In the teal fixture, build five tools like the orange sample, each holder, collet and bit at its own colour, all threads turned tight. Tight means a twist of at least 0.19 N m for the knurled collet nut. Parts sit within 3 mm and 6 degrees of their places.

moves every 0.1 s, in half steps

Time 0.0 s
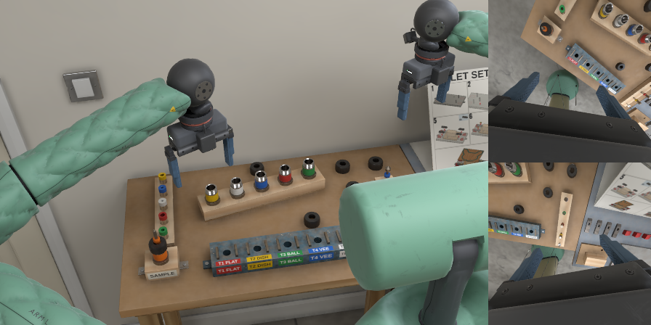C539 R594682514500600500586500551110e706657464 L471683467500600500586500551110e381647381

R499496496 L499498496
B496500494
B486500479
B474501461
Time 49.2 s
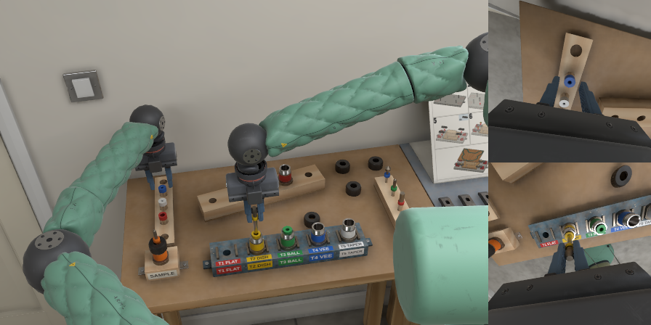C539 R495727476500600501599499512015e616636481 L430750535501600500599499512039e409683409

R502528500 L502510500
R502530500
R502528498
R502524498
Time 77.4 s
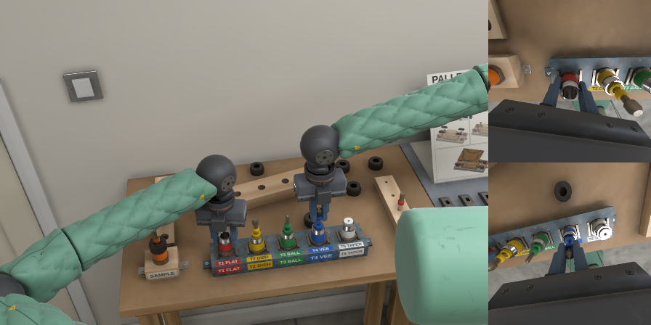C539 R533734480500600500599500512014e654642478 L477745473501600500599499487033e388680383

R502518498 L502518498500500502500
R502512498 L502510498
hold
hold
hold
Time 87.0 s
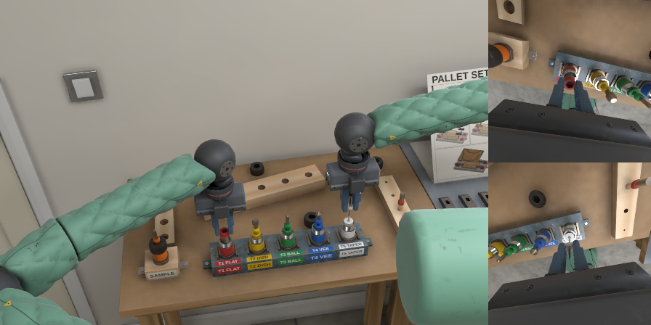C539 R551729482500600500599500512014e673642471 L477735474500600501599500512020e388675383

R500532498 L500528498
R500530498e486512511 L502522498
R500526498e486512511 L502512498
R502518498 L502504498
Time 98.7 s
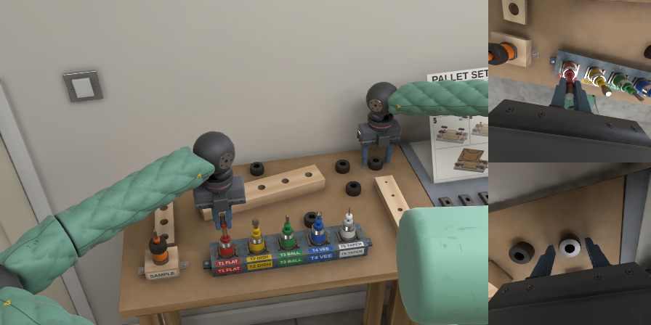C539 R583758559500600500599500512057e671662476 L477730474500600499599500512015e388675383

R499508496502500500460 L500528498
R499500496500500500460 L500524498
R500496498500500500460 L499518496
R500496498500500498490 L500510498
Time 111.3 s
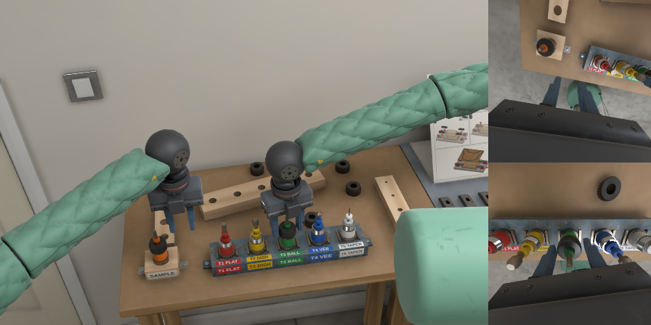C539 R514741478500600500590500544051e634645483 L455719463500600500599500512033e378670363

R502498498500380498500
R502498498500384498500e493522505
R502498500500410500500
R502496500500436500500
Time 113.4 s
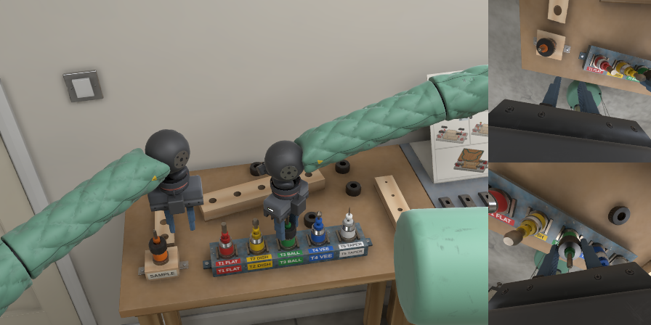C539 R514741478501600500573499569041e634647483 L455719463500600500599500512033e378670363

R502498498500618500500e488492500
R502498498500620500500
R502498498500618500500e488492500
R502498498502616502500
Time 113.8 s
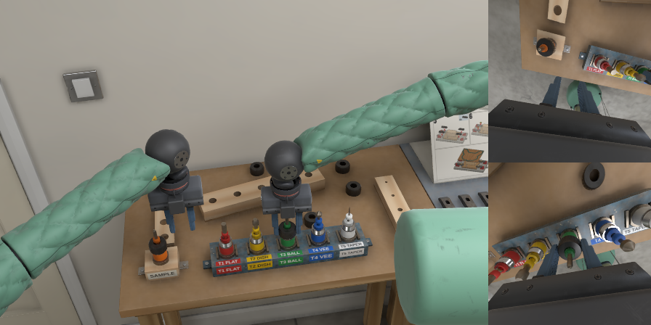C539 R514741478501600500600499492041e633643483 L455719463500600500599500512033e378670363

R502498498502618502500e484490499
R502498498500616502500
R502498498500618502500e486490498
R502498498500616500500
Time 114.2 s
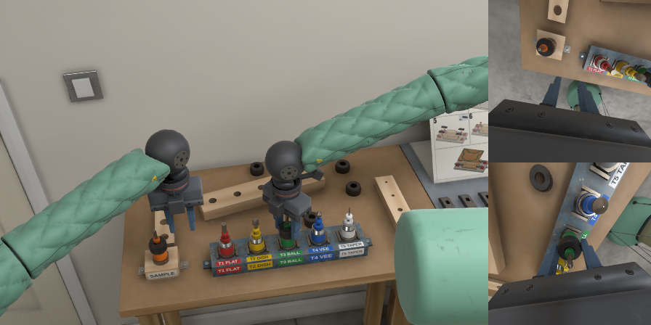C539 R514741478500600500561500421041e632640482 L455719463500600500599500512033e378670363

R502498498500616500500e484488499
R502498498502618500500
R502498498502618500500e479486497
R502498500502618502500
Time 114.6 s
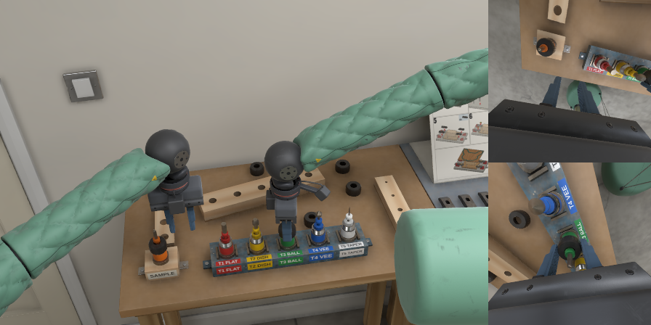C539 R514741478501600500483500402041e629635481 L455719463500600500599500512033e378670363

R502498500500618502500e483486497
R502498500500618502500
R502498500502620500500
R502498500502620500500e475480494
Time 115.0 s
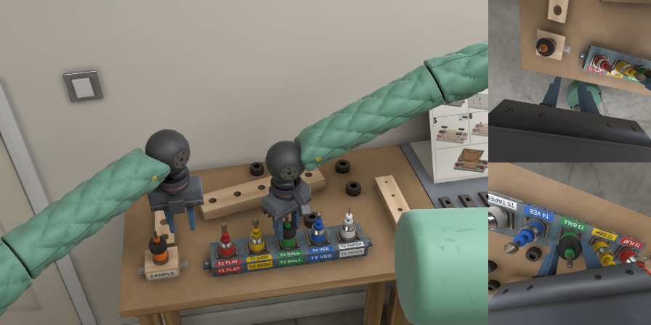C539 R514741478500600500415500448041e628630479 L455719463500600500599500512033e378670363

R502498500502616500500
R502498500502618500500e472476492
R502498500500618500500
R502498500500616500500e470476491
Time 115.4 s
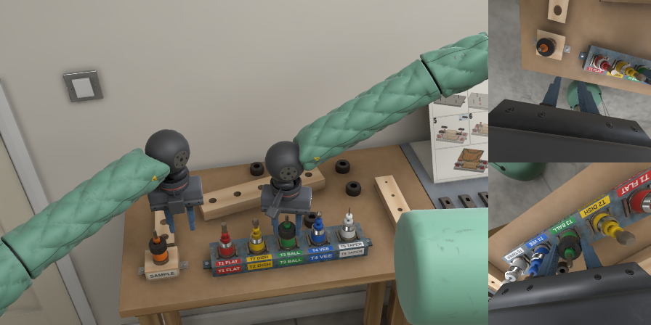C539 R514741478500600500404500527041e624624477 L455719463500600500599500512033e378670363

R502498500500618500500
R502498500502614500500
R502498498502590500500
R504498499500560500510
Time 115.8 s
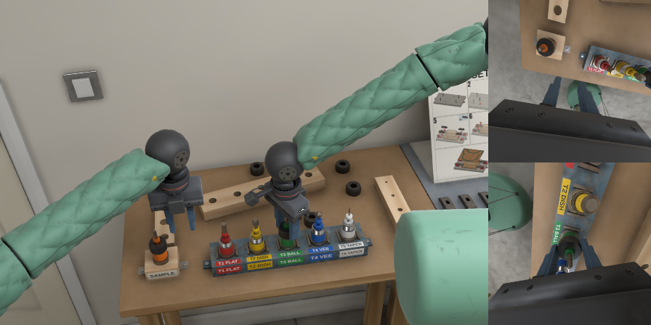C539 R514741478500600501449500586041e620617474 L455719463500600500599500512033e378671363

R504498499500534500500
hold
R502496498
R502496498500492500500
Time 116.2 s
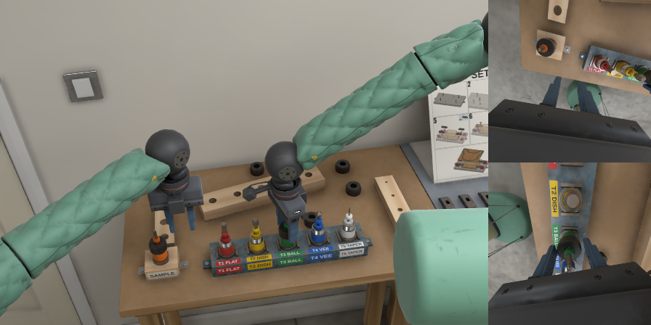C539 R514741478501600500462500593051e619615473 L455719463500600500599500512033e378671363

R502496498500452500500e500524512
R502498498500410500500
R504498499500388500500
R504500499498384500500
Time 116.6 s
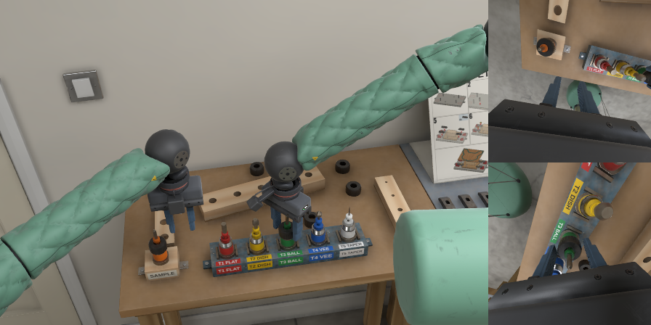C539 R514741478501600500421500562051e622620475 L455719463500600500599500512033e378670363

R502498500500382500500e511546518
R502498498500382500500
R502496498500384500500
R504498497500384500500e507542515
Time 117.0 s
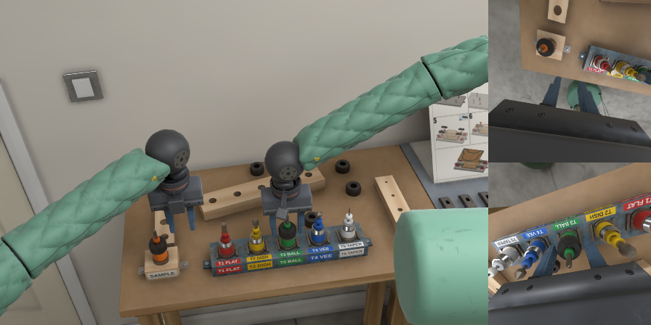C539 R514741478501600500401501483051e626628478 L455719463500600500599500512033e378670363

R502496500500382500500
R502498498500382500500
R502498498500384500500e502538512
R504498499500382500500
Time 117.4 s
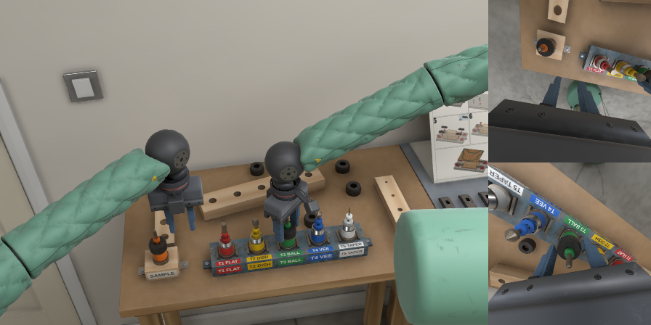C539 R514741478501600501447501415051e629633480 L455719463500600500599500512033e378670363

R502496498500382500500e502532510
R502498498498382500500
R502498498500382500500e497530509
R504500499500384500500
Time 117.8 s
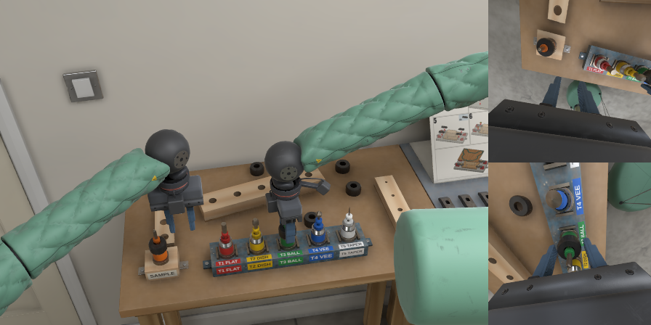C539 R514741478500600500528500404051e631638481 L455719463500600500599500512033e378670363

R502496500500384500500
R502496500500384500500e501530508
R502498498500384500500
R502496498500382500500e497526507
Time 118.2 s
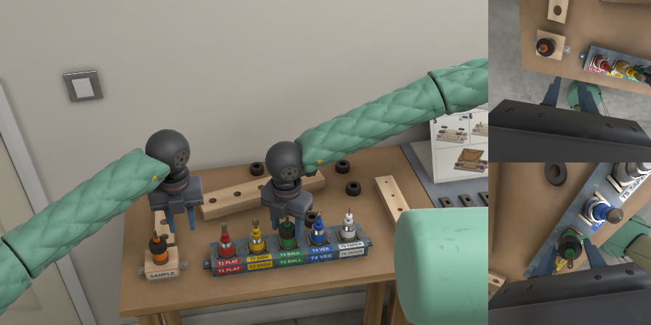C539 R514741478500600501589500455051e633642482 L455719463500600500599500512033e378670363

R504498497500382498500
R504498499500382498500e493522505
R502498500500382500500
R502496500500380500500
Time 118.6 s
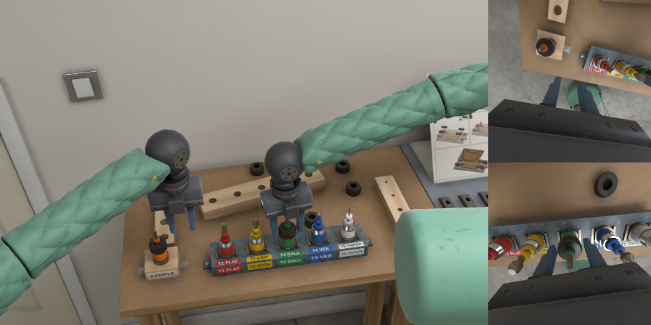C539 R514741478500600501593499536051e633646483 L455719463500600500599500512033e378670363

R504498497500382500500e495524505
R504498497500386498500
R502496498500410500500
R502498498500440500500
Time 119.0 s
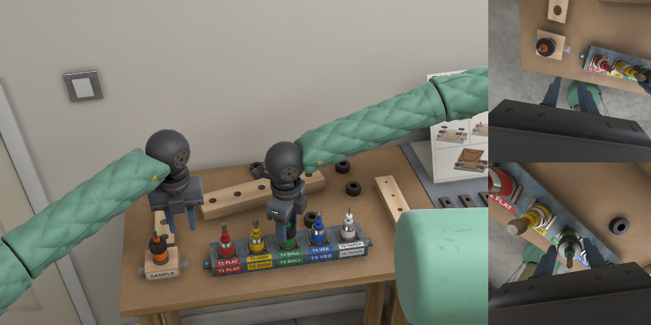C539 R514741478501600501542499591051e634649483 L455719463500600500599500512033e378670363

R502498500500468500500
hold
hold
R502498498500500500460
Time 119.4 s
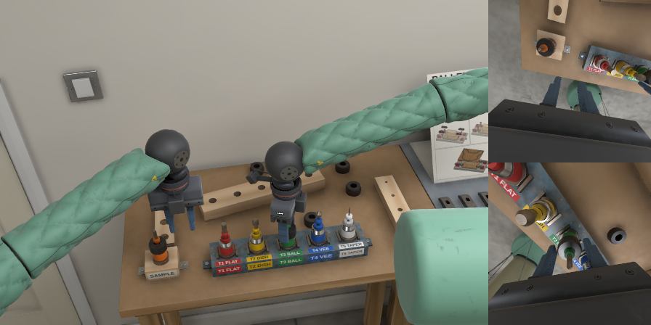C539 R514741478500600501529499596051e635650484 L455719463500600500599500512033e378670363

R502498498500500500460
R502496498500500500460
R504496497500500500460
hold
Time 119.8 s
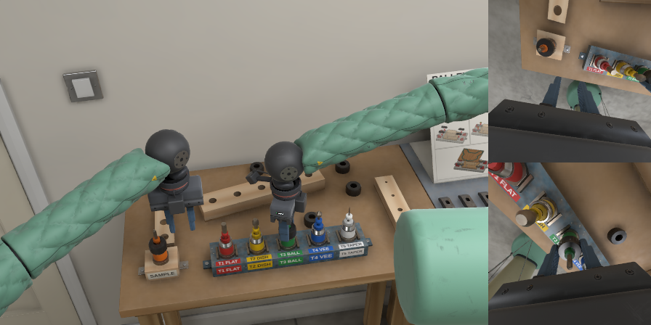C539 R514741478501600501529499596040e634650484 L455719463500600500599500512033e378670363

hold
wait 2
R502496498500546500500e490500502
R502496498500594500500e486492500
R502496498500618500500
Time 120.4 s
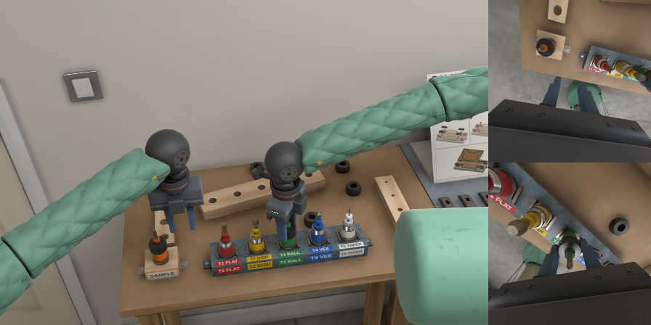C539 R514741478501600501557499582040e634648483 L455719463500600500599500512033e378670363

R502498498500618502500e488494500
R504498497500618502500
R504498497500616502500e488494500
R502498498500620500500
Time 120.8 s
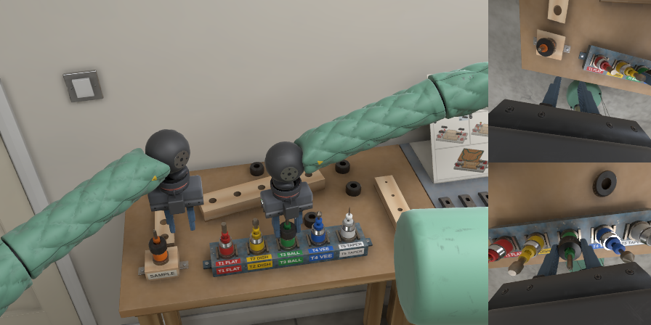C539 R514741478500600501599499513040e633645483 L455719463500600500599500512033e378670363

R502498498500618500500e488492500
R502498498500620502500
R502498498500616502500e486490498
R502498498500618502500
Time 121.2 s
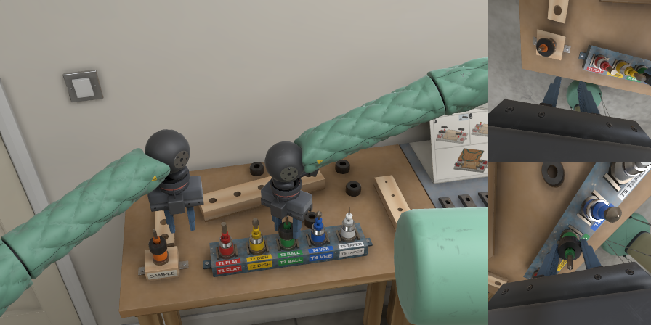C539 R514741478501600500576500435040e632641482 L455719463500600500599500512033e378670363

R502498498500618500500
R502498498500618500500e484490499
R502498498502618500500
R502498498502618502500
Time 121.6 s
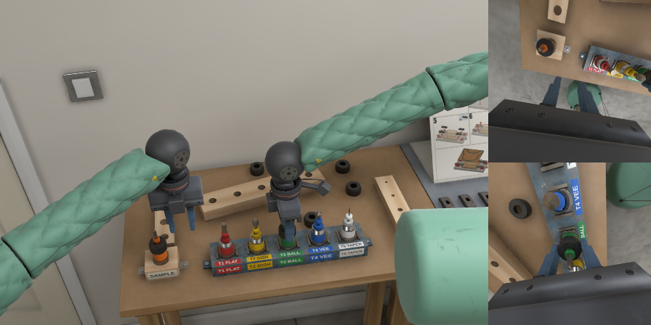C539 R514741478501600500503500400040e630637481 L455719463500600500599500512033e378670363

R502498500502618502500e486490498
R502498500500620502500e481484497
R500498500500618500500
R500498500502616500500e477482496
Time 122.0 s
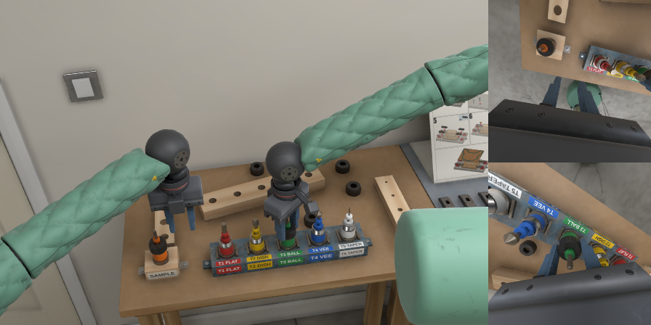C539 R514742478500600500427500432040e628632480 L455719463500600500599500512033e378670363

R502498500502614500500
R502498500500616500500e479480493
R502498500500616500500
R502498500502620500500
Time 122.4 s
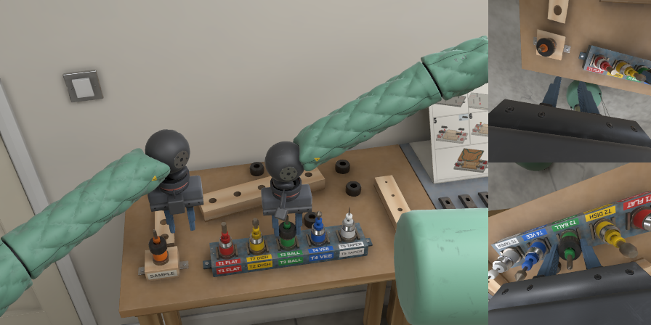C539 R514742478500600500400500506040e625626478 L455719463500600500599500512033e378671363

R502498500502620500500
R502498500500618500500e470474491
R502498500500614500500
R502496500500590500500
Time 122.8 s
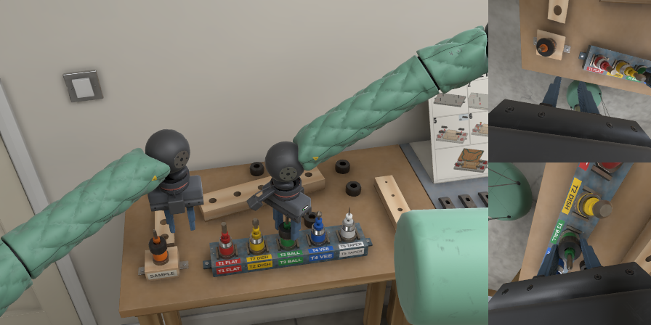C539 R514742478500600500437500578040e621619475 L455719463500600500599500512033e378670363

R504496497502562500511
R504496497500532500500
hold
hold
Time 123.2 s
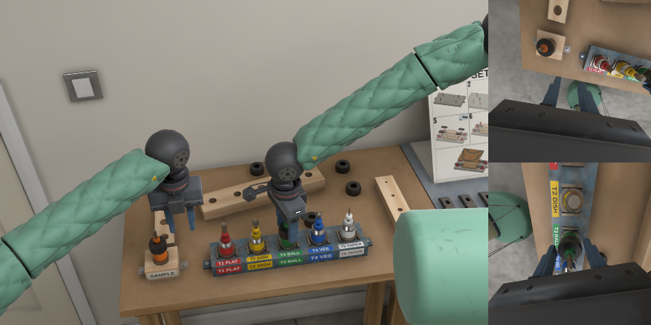C539 R514742478500600500462500593051e620616474 L455719463500600500599500512033e378670363

R502498500500492500500
R502498500500454500500
R502498500500412500500
R504498497500388500500e513548520
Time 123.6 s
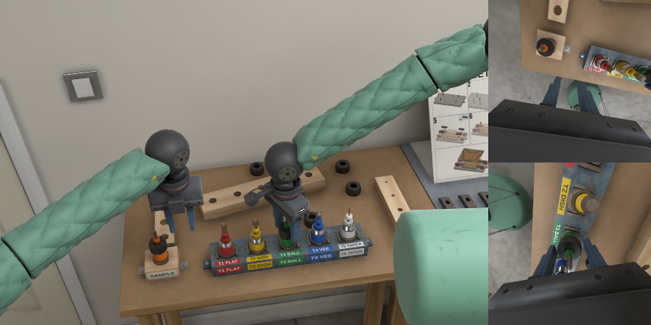C539 R514742478501600500436500577051e622620475 L455719463500600500599500512033e378670363

R504498499500382500500
R502498498500382500500
R502498500500382500500e509544517
R502496498500382500500
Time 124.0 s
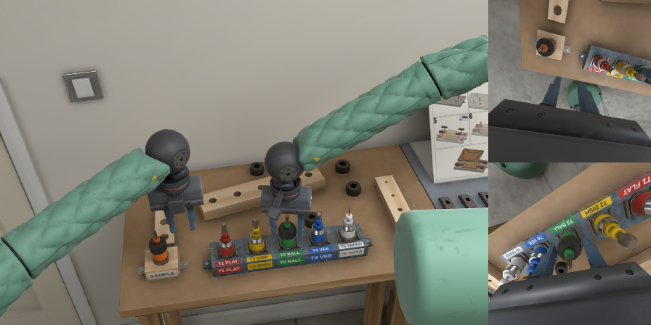C539 R514742478501600500400501504051e626627478 L455719463500600500599500512033e378671363

R502496498500382500500
R502498498500382500500e504538513
R504498499500382500500
R502496500500384500500
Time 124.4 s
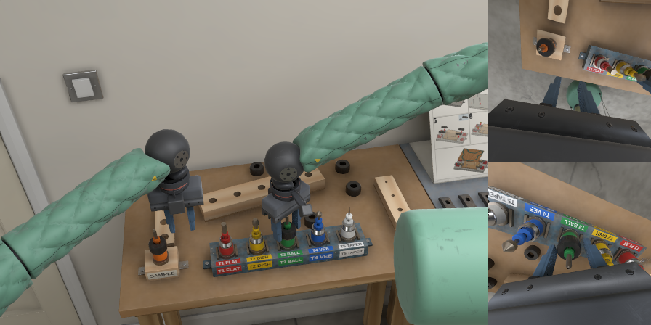C539 R514741478501600501431501428051e628632480 L455719463500600500599500512033e378670363

R502498498498384500500e502538512
R502498498498382500500
R502498500500384500500e499528508
R504498499500382500500
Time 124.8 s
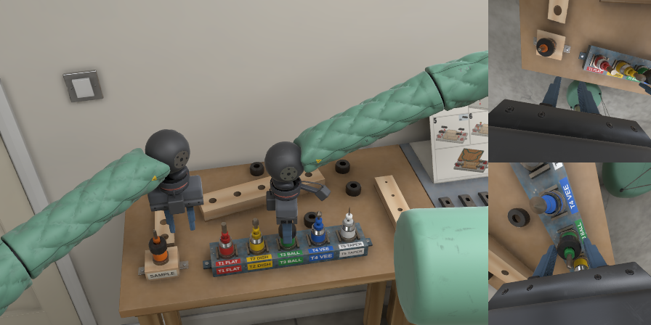C539 R514742478501600500507500400051e630638481 L455719463500600500599500512033e378670363

R502496498500382500500
R504498497500384500500e499532508
R502498498500382500500
R502496500500384500500e497526507
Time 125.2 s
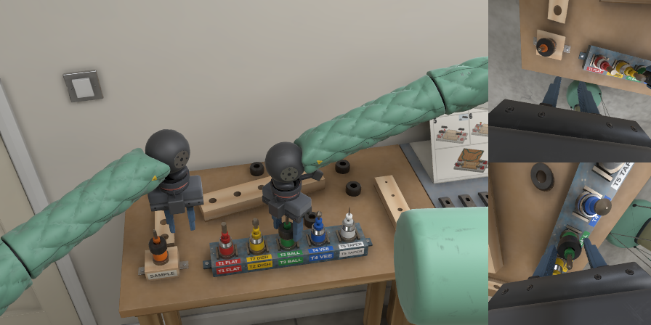C539 R514742478500600501578500438051e632642482 L455719463500600500599500512033e378670363

R502498498500382500500
R502498498500382500500e499526506
R504498497500384498500
R502496500500382498500e495522505
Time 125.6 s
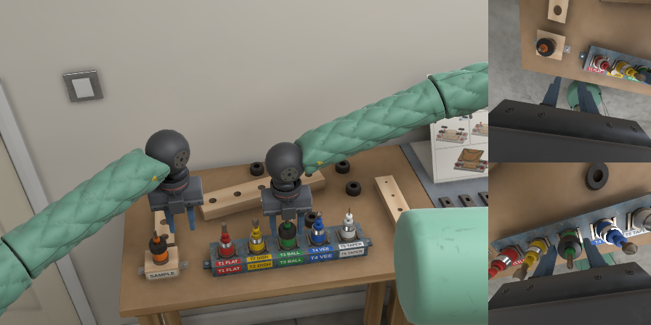C539 R514742478500600501599499517051e633646483 L455719463500600500599500512033e378670363

R502498500498382500500
R502498500498382500500e497522505
R504498499500382500500
R502496498500390500500
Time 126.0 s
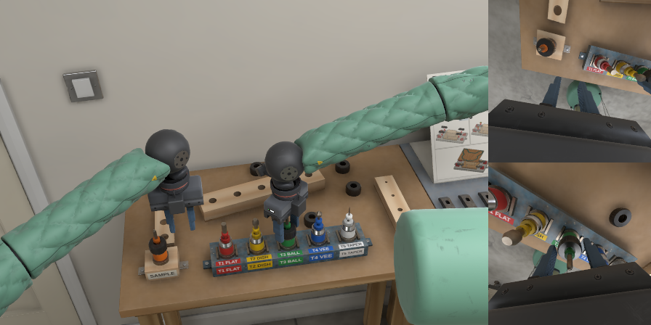C539 R514742478500600500555500584051e634648483 L455719463500600500599500512033e378670363

R502498498500400500500e495520505
R502498500500438500500
R502498498500476500500
R504498497
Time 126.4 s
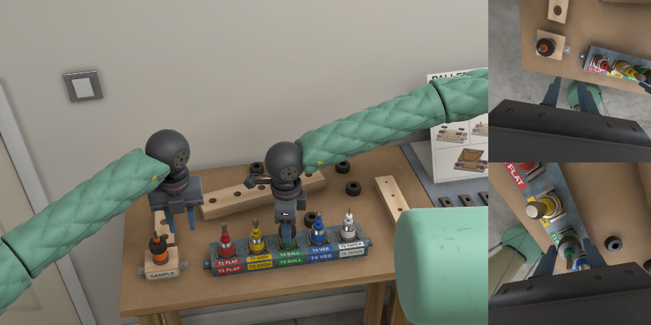C539 R514742478500600500510500600051e635650484 L455719463500600500599500512033e378670363

R504496497500500500460
R504496499500500500460
R502498500500500500460
R502498500500500500460
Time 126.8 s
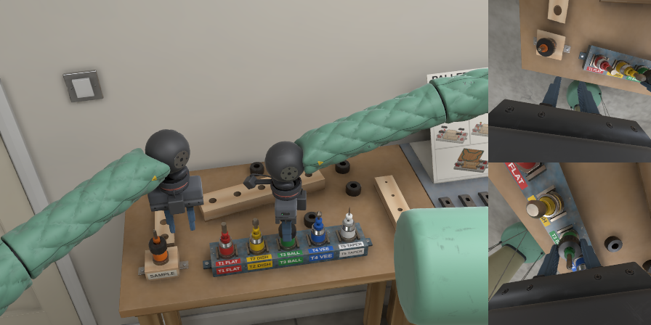C539 R514742478501600500509500600040e635650484 L455719463500600500599500512033e378670363

R502498498500502500490
R502498498500502500490
R502498498500500500490
hold
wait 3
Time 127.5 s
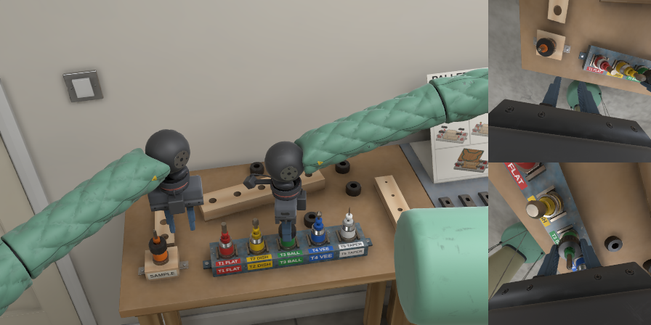C539 R514742478501600500510500600040e635650484 L455719463500600500599500512033e378670363

R502498498500542500500
R502498498502582502500e488496500
R502498498502604502500
R502498500500604500500
